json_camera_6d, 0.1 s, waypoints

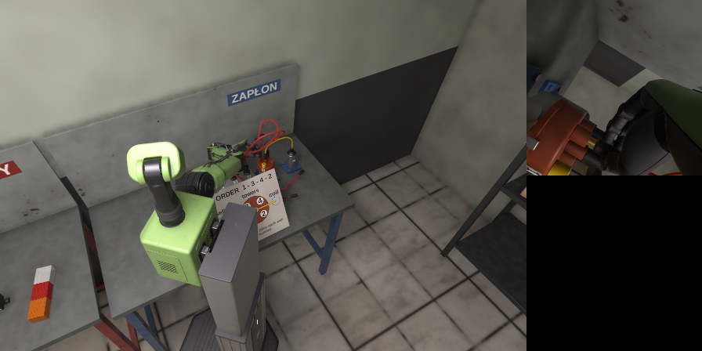R -24 -111 1693, 94 31 -12, 31 -68 66, 9, tips 14 34 124, 24 58 125, 6 58 125, -10 43 56. Base. Camera 1348, -1 -67 -75
{"arm": {"position": [-0.024, -0.111, 1.693], "rotation": [-0.121, 0.659, 0.743, 0.312, -0.685, 0.658], "gripper": 0.009, "thumb": [0.014, 0.034, 0.124], "index": [0.024, 0.058, 0.125], "middle": [0.006, 0.058, 0.125], "ring": [-0.010, 0.043, 0.056]}, "base": [0.000, 0.000, 0.000]}

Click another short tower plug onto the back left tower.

{"arm": {"position": [-0.024, -0.107, 1.697], "rotation": [-0.127, 0.660, 0.740, 0.308, -0.683, 0.662], "gripper": 0.000, "thumb": [0.018, 0.052, 0.118], "index": [0.022, 0.049, 0.122], "middle": [0.006, 0.050, 0.122], "ring": [-0.010, 0.043, 0.056]}, "base": [0.000, 0.000, 0.000]}
